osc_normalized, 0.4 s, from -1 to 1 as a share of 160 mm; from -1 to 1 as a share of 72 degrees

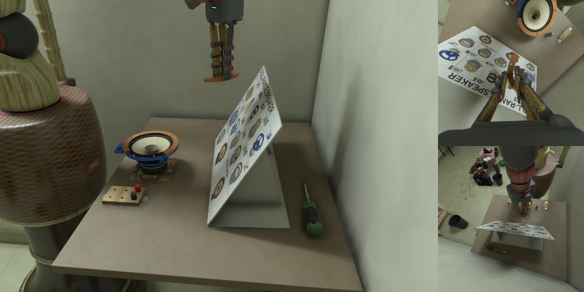R 595 95 299, 1 0 -100, -76 65 -1, 18. Camera 828 -681 539, -26 83 -49, 95 30 -1

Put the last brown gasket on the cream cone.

[-0.480, -0.329, -0.111, 0.003, -0.001, -0.216, 0.82]
